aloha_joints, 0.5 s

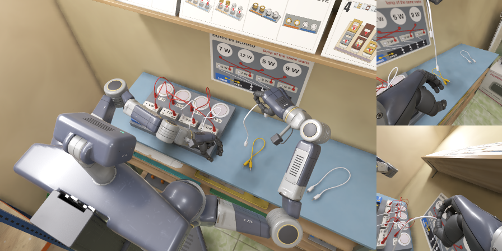R joints 68 80 -50 79 130 -74 -47, 515 -273 376, 32 56 -76, 38 66 65, 0, tips 19 38 107, 21 51 108, 6 45 63, -10 43 56, -22 42 51. L joints 7 85 -87 109 50 -64 97, 357 -176 169, -19 -46 -87, -93 38 0, 24, tips 15 -27 124, 24 -67 125, 6 -66 125, -10 -40 66, -21 -39 59. Torso joints 525. Base. Camera -112 -419 1202, 44 33 -83, 47 -88 -9
[0.116, 1.480, -1.523, 1.904, 0.870, -1.110, 1.702, 0.25, 0.015, -0.027, 0.124, 0.024, -0.067, 0.125, 0.006, -0.066, 0.125, -0.010, -0.040, 0.066, -0.021, -0.039, 0.059, 1.189, 1.395, -0.874, 1.374, 2.264, -1.300, -0.817, 0.00, 0.019, 0.038, 0.107, 0.021, 0.051, 0.108, 0.006, 0.045, 0.063, -0.010, 0.043, 0.056, -0.022, 0.042, 0.051, 0.525, 0.000, 0.000, 0.000]

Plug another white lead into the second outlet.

[0.106, 1.451, -1.553, 1.711, 0.910, -0.976, 1.554, 0.25, 0.015, -0.027, 0.124, 0.024, -0.067, 0.125, 0.006, -0.066, 0.125, -0.010, -0.041, 0.066, -0.021, -0.039, 0.059, 1.249, 1.369, -0.857, 1.459, 2.267, -1.309, -0.778, 0.00, 0.019, 0.047, 0.103, 0.021, 0.045, 0.104, 0.007, 0.045, 0.063, -0.010, 0.043, 0.056, -0.022, 0.042, 0.051, 0.525, 0.000, 0.000, 0.000]
